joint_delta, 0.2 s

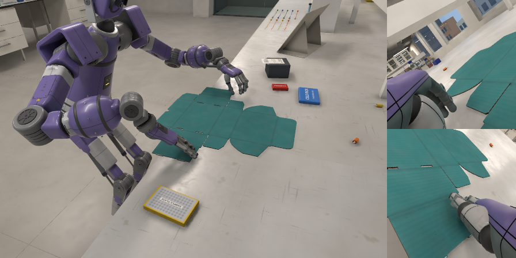R joints 54 66 -25 112 69 -72 3, 476 -300 904, -11 -6 -99, 88 46 -12, 29, tips 55 104 75, 27 144 96, 4 152 104, -18 145 97. L joints 53 47 -20 103 58 -47 -5, 598 223 926, 36 -19 -91, -80 43 -41, 39, tips 15 -20 125, 21 -74 125, 4 -74 125, -12 -75 122. Torso joints 412. Base. Camera 836 -922 1479, -31 77 -55, 93 36 -2

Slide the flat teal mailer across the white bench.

R504497496498500492500498t501500500i500499501m501500499r500499501 L497499498498500501498510t502510501i500500500m500499500r500500500
